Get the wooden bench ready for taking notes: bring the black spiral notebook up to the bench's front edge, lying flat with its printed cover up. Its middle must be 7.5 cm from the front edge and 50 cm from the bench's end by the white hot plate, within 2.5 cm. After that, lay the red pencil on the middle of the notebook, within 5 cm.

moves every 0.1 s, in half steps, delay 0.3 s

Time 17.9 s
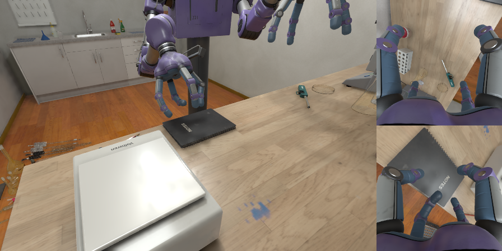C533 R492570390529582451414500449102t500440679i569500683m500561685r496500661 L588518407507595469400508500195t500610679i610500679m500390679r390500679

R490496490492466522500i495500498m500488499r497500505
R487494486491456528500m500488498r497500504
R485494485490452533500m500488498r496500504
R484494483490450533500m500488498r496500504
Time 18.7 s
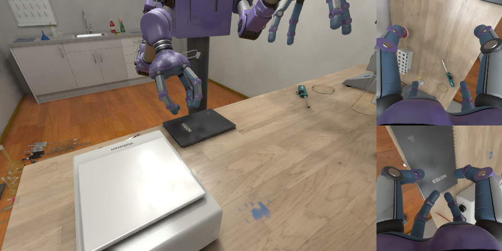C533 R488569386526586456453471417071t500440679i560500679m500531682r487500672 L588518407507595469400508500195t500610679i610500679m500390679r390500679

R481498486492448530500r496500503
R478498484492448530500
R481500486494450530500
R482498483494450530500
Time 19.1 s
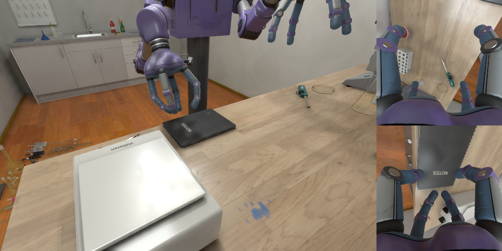C533 R483568382522589459501458409060t500440679i560500679m500520679r482500678 L588518407507595469400508500195t500610679i610500679m500390679r390500679

R481500486494448530500
R479500486494448532500
R479502486494448530500
R480502484496448529500
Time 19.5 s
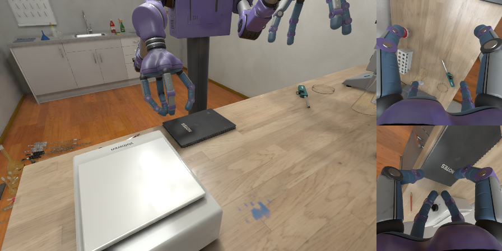C533 R479568379517591462543459420060t500440679i560500679m500520679r481500678 L588518407507595469400508500195t500610679i610500679m500390679r390500679

R478500484496448529500
R481502486496448529500
R479502486498448531500
R477502486498448531500
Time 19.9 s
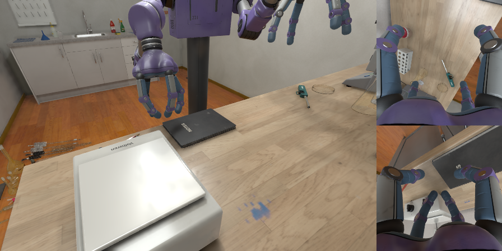C533 R474568376511593465578470445060t500440679i560500679m500520679r481500679 L588518407507595469400508500195t500610679i610500679m500390679r390500679

R479502486498448529500
R477502486500448529500
R476502484502446528500
R479504486502446530500
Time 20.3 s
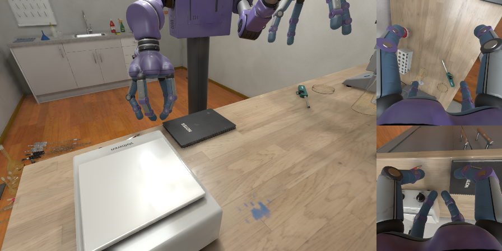C533 R470569373505594466596486476060t500440679i560500679m500520679r481500679 L588518407507595469400508500195t500610679i610500679m500390679r390500679

R477504488502448530500
R479504488502448528500
R477506486504448528500
R477506486504448528500
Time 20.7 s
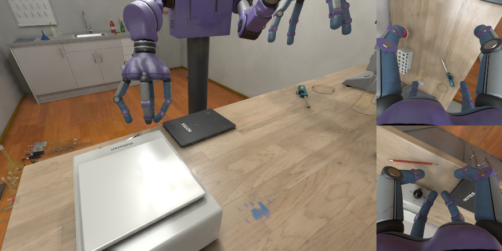C533 R465570370498595468599507515060t500440679i560500679m500520679r481500679 L588518407507595469400508500195t500610679i610500679m500390679r390500679

R479504486504446530500
R479504486506446529500
R479506486508448529500
R477506488507448527500
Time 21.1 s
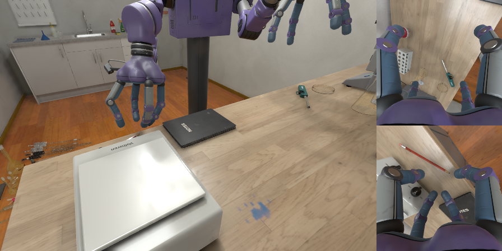C533 R460571368491594468582525551060t500440679i560500679m500520679r481500679 L588518407507595469400508500195t500610679i610500679m500390679r390500679

R477504488507448527500
R477502486508448529500
R479504486510448529500
R479504486509448527500
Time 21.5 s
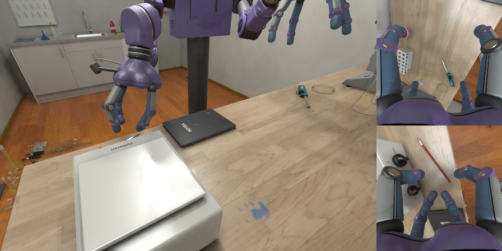C533 R455572365484594469549535580060t500440679i560500679m500520679r481500679 L588518407507595469400508500195t500610679i610500679m500390679r390500679

R481502487509452525500
R484504489509458523500
R488502492506468517500
R491500496504480511500
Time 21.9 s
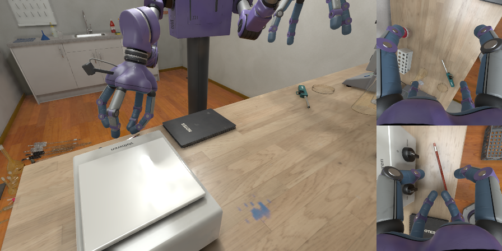C533 R450572362478592468509535593060t500440679i560500679m500520679r481500679 L588518407507595469400508500195t500610679i610500679m500390679r390500679

R495500497501490506500
R500500498500496502500
hold
hold
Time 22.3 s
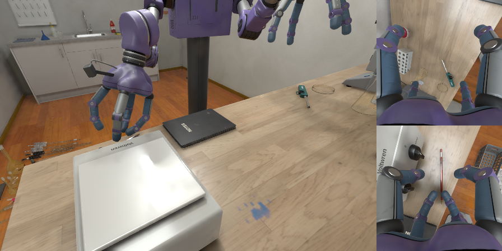C533 R447573360474591467485530594060t500440679i560500679m500520679r481500679 L588518407507595469400508500195t500610679i610500679m500390679r390500679

hold
R498506498
R496512499
R491518498
R491524496
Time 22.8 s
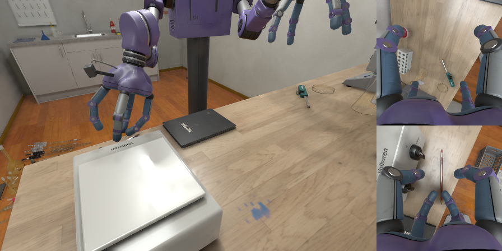C533 R447573360474591467484530594060t500440679i560500679m500520679r481500679 L588518407507595469400508500195t500610679i610500679m500390679r390500679

R491528496
R491528496
R493524497
R498520498
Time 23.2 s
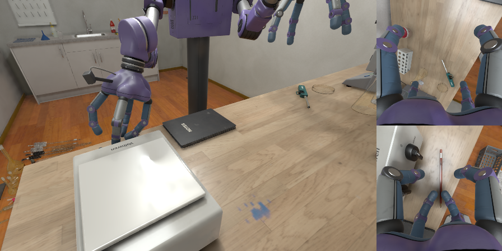C533 R446577359474591467485530594060t500440679i560500679m500520679r481500679 L588518407507595469400508500195t500610679i610500679m500390679r390500679

R500514500
R500510500
Rm498502501r498501502
Rm497504502 L500502500
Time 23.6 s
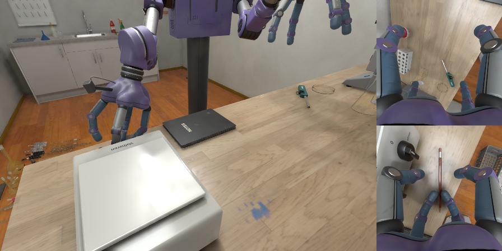C533 R445582359474591467484530594058t500440679i560500679m501519678r481500678 L588518407507595469400508500195t500610679i610500679m500390679r390500679

Rm495505503r495502504
Rm494507503r493502504
Rm494508504r491502504
Rm494509504r489502504
Rm498488494r513501493
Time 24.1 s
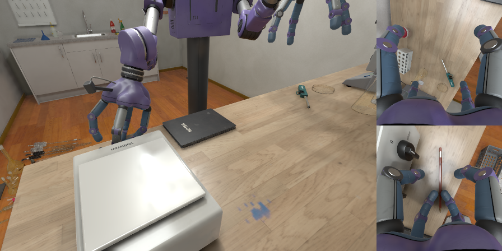C533 R445581359474591467484530594058t500440679i560500679m500519678r482500679 L588518407507595469400508500195t500610679i610500679m500390679r390500679

Rm499487494r515500493
Rm500490495r513500494
Rm498495498r505502497
Rm496495498
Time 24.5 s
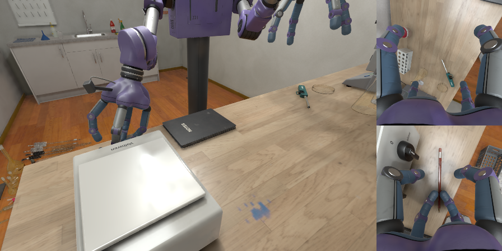C533 R445582359474591467484530594054t500440679i560500679m498514677r486500677 L588518407507595469400508500195t500610679i610500679m500390679r390500679

Rm497494497r505503497
Rr506503497
Rm497494497r507503497
Rr507503496
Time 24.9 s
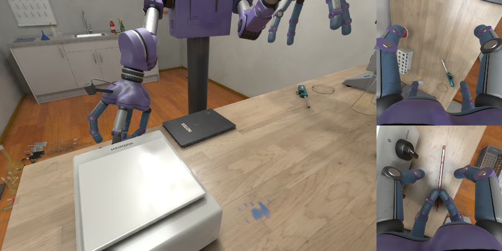C533 R445583359474591467485530594051t500440679i560500679m500511676r489498675 L588518407507595469400508500195t500610679i610500679m500390679r390500679

hold
hold
R500494500496504503500
R501486504493508504500
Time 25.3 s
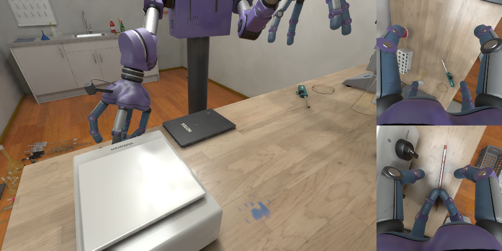C533 R445583359474591467484530594050t500440679i560500679m501510676r491497675 L588518407507595469400508500195t500610679i610500679m500390679r390500679

R505474515493516505500
R508464529495524507500
R529458543499528506500
R552460555501528506500
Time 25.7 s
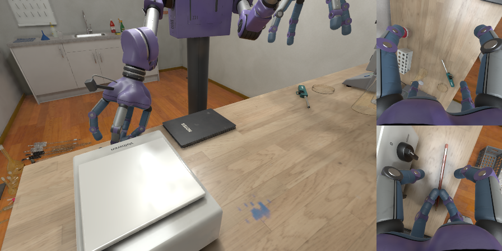C533 R445581359471589465488533594050t500440679i560500679m501510676r491497675 L588518407507595469400508500195t500610679i610500679m500390679r390500679

R574470554503522504500
R587484546504516501500
R593494536506512499500
R598500529505508497500
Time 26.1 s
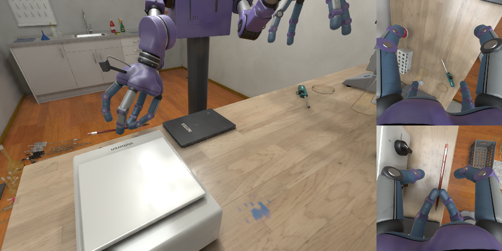C533 R452572369461587470504534594050t500440679i560500679m501510676r491497675 L588518407507595469400508500195t500610679i610500679m500390679r390500679

R599504525503504495500
R597506523503504493500
R597508523503502493500
R597510523503502493500
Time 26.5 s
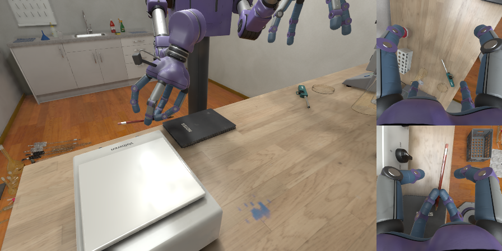C533 R472571377461589475512531594050t500440679i560500679m501510676r491497675 L588518407507595469400508500195t500610679i610500679m500390679r390500679

R597516523502502491500
R590518523502502491500
R575518520503500493500
R560518514503500493500
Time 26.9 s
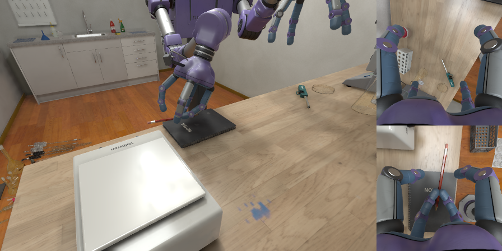C533 R495574383465591478516529594050t500440679i560500679m501510676r491497675 L588518407507595469400508500195t500610679i610500679m500390679r390500679

R541516510
R526516507502502498500
R513512504
R502510500500502500500
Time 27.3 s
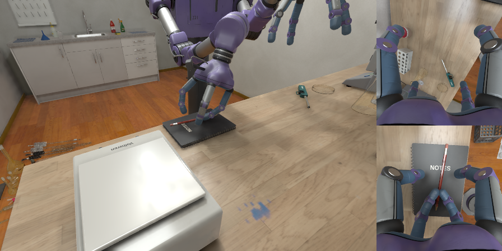C533 R508578386469593479517527595050t500440679i560500679m501510676r491497675 L588518407507595469400508500195t500610679i610500679m500390679r390500679

hold
hold
hold
Rt500502500i497500500m498543503r457504504
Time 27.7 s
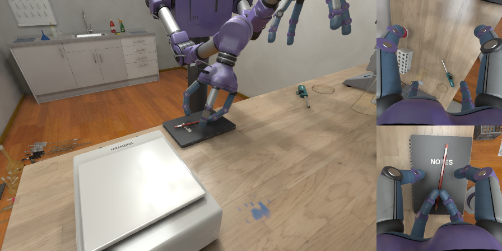C533 R510580386468593480519527595050t500440679i560500679m501510675r491497675 L588518407507595469400508500195t500610679i610500679m500390679r390500679

Rt500499500i499500500m499566499r433505500
Rt500499500m500567497r436503498
Rt500499500i501500500m499548497r450503497
Rm498532499r467503499 L500500498
Rm497522502r476503501
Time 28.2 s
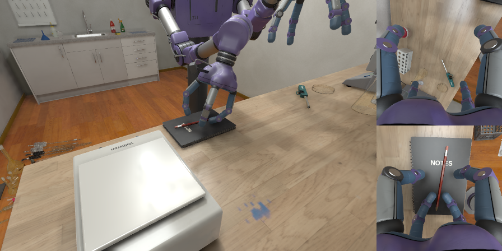C533 R509578386468593480519527594073t500441679i559500679m500534675r465499675 L588518407507595469400508500195t500610679i610500679m500390679r390500679

Rm497516504r483503503
Rm497513506r487504505
Rm496511507r490504506
Rm495509507r493504506
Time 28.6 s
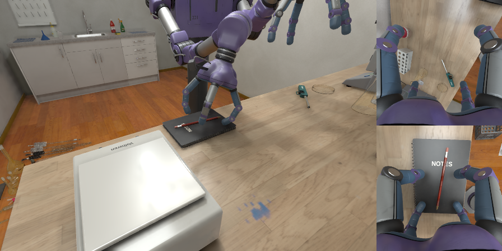C533 R509577386470593480519527594109t500440679i559500679m502569671r430499672 L588518407507595469400508500195t500610679i610500679m500390679r390500679

Rm495507506r495504506
R499534504499500506500m494506505r496505505
Rm493505504r497505504
Rm491503504r499506503 L502502498
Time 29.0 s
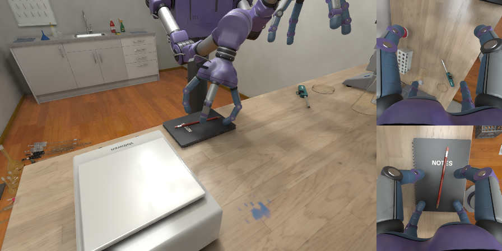C533 R510576386471594481519526595109t500440679i560500679m503569676r429499676 L588518407507595469400508500195t500610679i610500679m500390679r390500679

Rm490502503r500507502
Rm489501503r501507502
Rm489500502r503508501
Rm488499502r504508501
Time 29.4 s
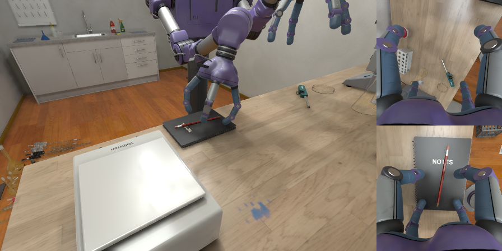C533 R510575386472594481519525595107t500440679i560500679m504567679r432498680 L588518407507595469400508500195t500610679i610500679m500390679r390500679

Rm487497501r505509500
Rm486497501r505509500
R492532500m486496500r506509500
R492524500m485495500r505508500
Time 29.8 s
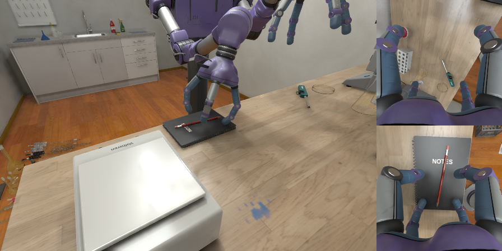C533 R511575386472594482519524595106t500440679i560500679m504566680r434498680 L588518407507595469400508500195t500610679i610500679m500390679r390500679

R494504499495502507500m486495500r504507500
R496476501497502505500m489496500r503504500
R500444500m493498500r501502500
R500418502m507499500r499495500 L498500500
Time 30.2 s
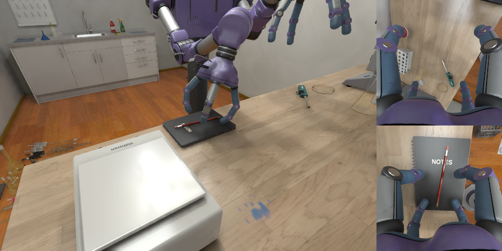C533 R510575386471594482519524595103t500440679i560500679m499562680r439503679 L588518407507595469400508500195t500610679i610500679m500390679r390500679

R500418502m511501499r499494499
R500428498498500502500m510501499r499495499
R500446500
R500464500498500502500r499499500
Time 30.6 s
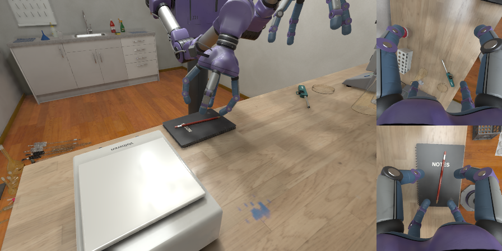C533 R510563387469593481519525595099t500440679i560500679m493559680r441504680 L588518407507595469400508500195t500610679i610500679m500390679r390500679

R500480500
hold
hold
hold
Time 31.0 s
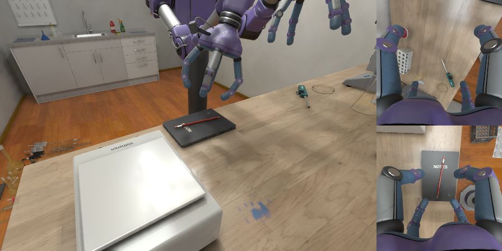C533 R510553387468593480519526595100t500440679i560500679m500560679r441501679 L588518407507595469400508500195t500610679i610500679m500390679r390500679

hold
hold
hold
hold
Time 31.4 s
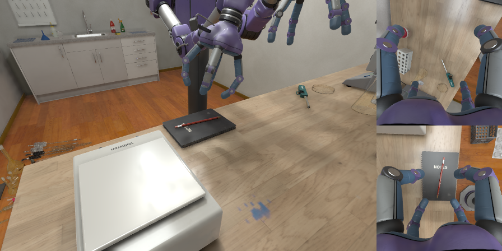C533 R510552387468593480519527595100t500440679i560500679m500560679r441500679 L588518407507595469400508500195t500610679i610500679m500390679r390500679

hold
hold
hold
hold
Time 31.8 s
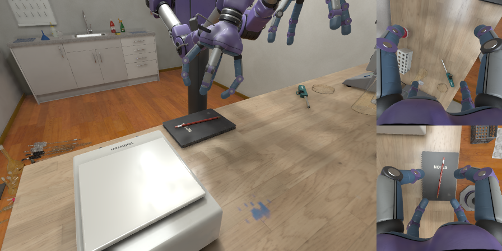C533 R510552387468593480519527595100t500440679i560500679m500560679r441500679 L588518407507595469400508500195t500610679i610500679m500390679r390500679

hold
hold
hold
hold
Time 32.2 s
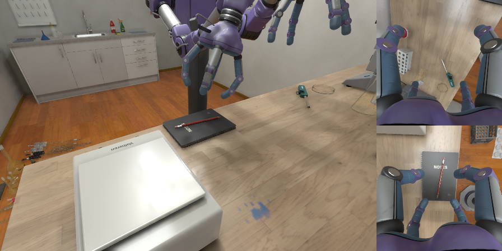C533 R510552387468593480519527595100t500440679i560500679m500560679r441500679 L588518407507595469400508500195t500610679i610500679m500390679r390500679

done
